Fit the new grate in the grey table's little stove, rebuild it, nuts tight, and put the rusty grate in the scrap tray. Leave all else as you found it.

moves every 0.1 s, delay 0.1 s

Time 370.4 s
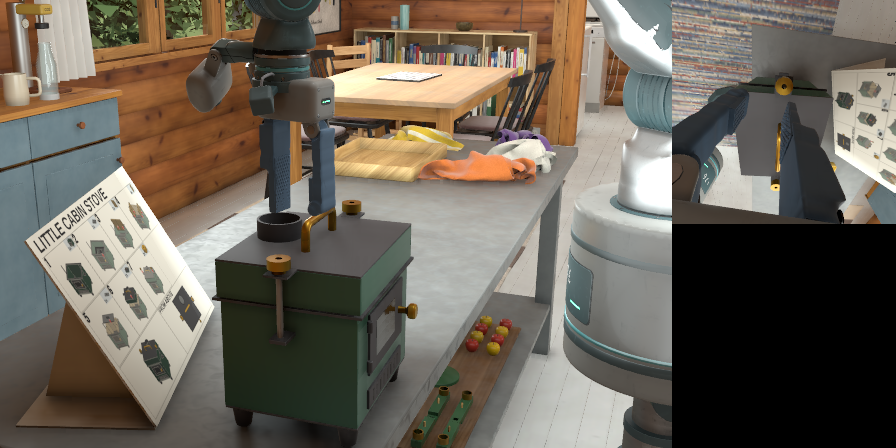C517 R487568495498600500412499547044e570472535

R544470523501459499500
R528490515501474499500
R514501507501487499500
R505508503
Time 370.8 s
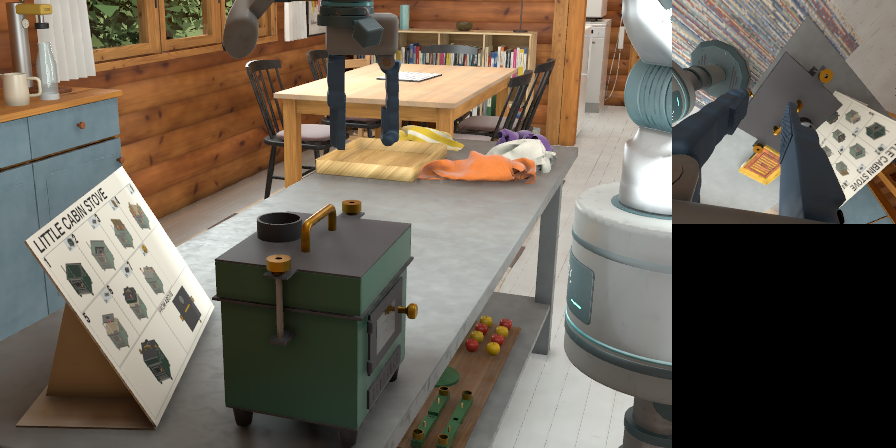C517 R504553504498600499400498494044e586459544

R502507501
hold
hold
R501501502
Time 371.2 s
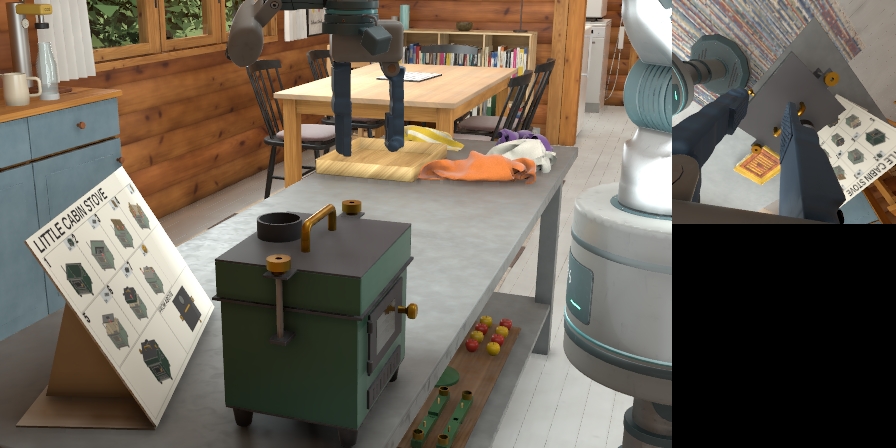C517 R505556504499600500400499490044e586459544

hold
R501501501
hold
hold
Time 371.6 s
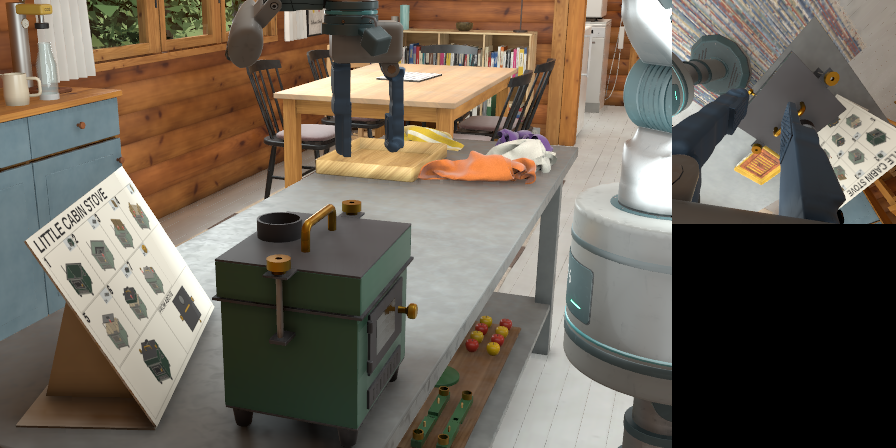C517 R505556504499600500400499490044e586459544

hold
hold
hold
hold
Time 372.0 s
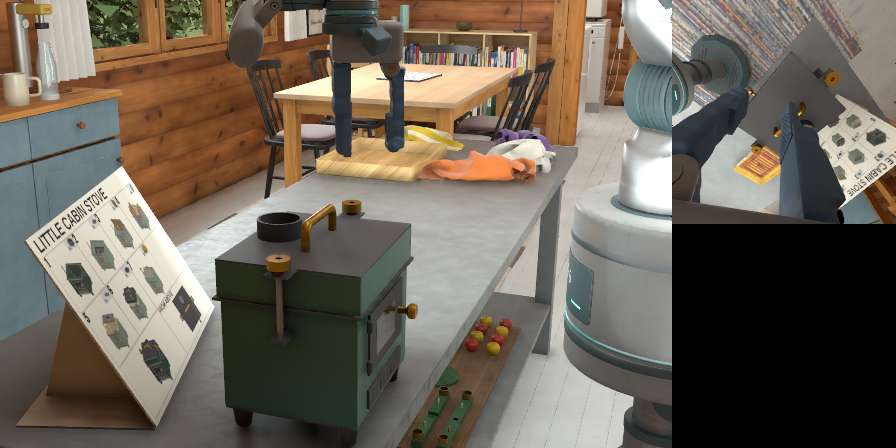C517 R505556504499600500400499490044e586459544

hold
hold
hold
hold
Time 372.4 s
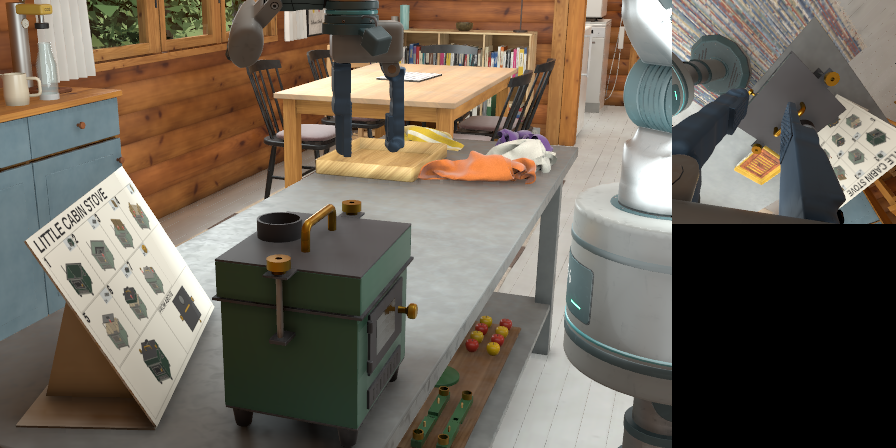C517 R505556504499600500400499490044e586459544

done
